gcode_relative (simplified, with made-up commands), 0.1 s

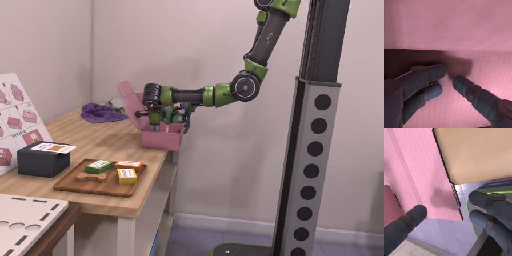R 439 -232 12, 13 63 -77, -23 -74 -64, 45, tips 0 -32 145, 12 30 146, -12 31 146. L 519 57 22, -2 -24 -97, 2 -97 24, 8, tips 0 14 146, 12 -11 146, -12 -13 147. Base. Camera 310 1495 414, 4 -97 -22, -99 -6 8

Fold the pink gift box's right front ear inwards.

T1 G91 G1 X0.2 Y2.6 Z0.2 A0.0 B0.0 C0.0 S45.2
T2 G91 G1 X0.0 Y0.0 Z0.0 A0.0 B0.0 C0.0 S28.1
T2 M100 (middle) 0.0 1.1 -0.3
